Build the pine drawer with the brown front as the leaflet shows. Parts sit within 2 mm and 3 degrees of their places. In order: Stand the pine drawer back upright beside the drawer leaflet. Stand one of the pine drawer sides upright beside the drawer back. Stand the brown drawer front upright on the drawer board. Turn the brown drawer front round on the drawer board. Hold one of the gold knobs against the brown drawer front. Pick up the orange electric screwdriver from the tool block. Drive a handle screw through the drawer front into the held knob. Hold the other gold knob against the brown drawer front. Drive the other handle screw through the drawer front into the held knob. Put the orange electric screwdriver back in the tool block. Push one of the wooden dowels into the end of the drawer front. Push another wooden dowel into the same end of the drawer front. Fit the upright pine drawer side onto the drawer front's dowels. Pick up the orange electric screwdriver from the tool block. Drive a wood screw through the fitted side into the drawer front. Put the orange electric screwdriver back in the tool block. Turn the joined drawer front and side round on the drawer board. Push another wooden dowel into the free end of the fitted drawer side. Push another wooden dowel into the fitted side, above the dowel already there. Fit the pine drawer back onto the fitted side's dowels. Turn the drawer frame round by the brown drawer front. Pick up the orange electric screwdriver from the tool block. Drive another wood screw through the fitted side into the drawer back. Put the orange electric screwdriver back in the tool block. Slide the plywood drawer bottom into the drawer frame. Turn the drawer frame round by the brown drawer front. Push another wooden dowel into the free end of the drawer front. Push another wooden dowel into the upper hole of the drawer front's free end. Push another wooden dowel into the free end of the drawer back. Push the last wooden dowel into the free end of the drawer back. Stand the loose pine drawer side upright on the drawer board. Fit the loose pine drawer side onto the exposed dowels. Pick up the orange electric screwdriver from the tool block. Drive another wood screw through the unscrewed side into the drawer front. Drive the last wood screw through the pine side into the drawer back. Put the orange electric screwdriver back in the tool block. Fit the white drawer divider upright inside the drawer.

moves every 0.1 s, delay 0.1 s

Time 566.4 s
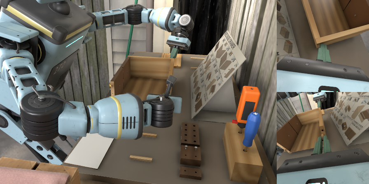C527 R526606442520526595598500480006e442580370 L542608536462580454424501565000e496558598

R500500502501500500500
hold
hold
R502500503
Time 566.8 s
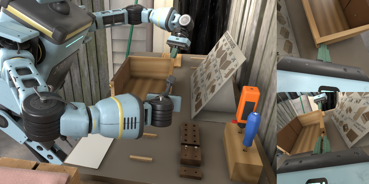C527 R526606444520524595598501480006e443581370 L542608536462580454424501565000e496558598

R503500505500499500500
R504501506
R504501506
R502500505
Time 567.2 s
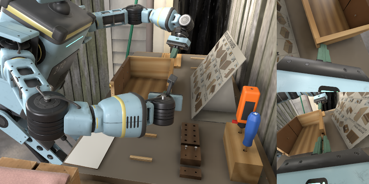C527 R528607446519524595598501481006e445581372 L542608536462580454424501565000e496558598

R501500504
R501500503
R501500504
R500500504
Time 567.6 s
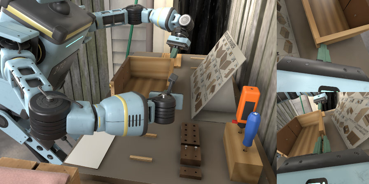C527 R528606447519524595598501480006e446582372 L542608536462580454424501565000e496558598

R500500504
hold
hold
R500500503500499500510
